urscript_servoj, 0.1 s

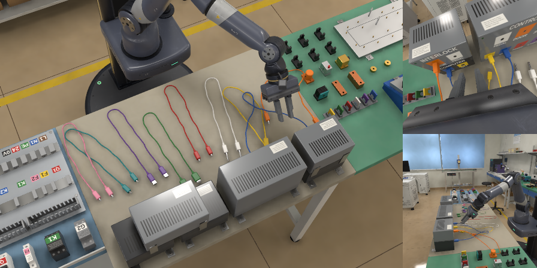R joints -28 41 61 -28 45 46, 682 244 133, 65 -4 -76, -7 -100 -1, 25. Torso joints 356. Base. Camera 1267 -398 1503, -42 24 -88, 46 89 2
servoj([-0.4851, 0.7198, 1.0641, -0.4893, 0.7902, 0.8009])
rq_move(198)
set_torso([0.356])
set_base([0.000, 0.000, 0.0000])

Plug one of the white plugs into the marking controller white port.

servoj([-0.4302, 0.6731, 1.2158, -0.5464, 0.7085, 0.8783])
set_base([0.000, 0.000, 0.0002])
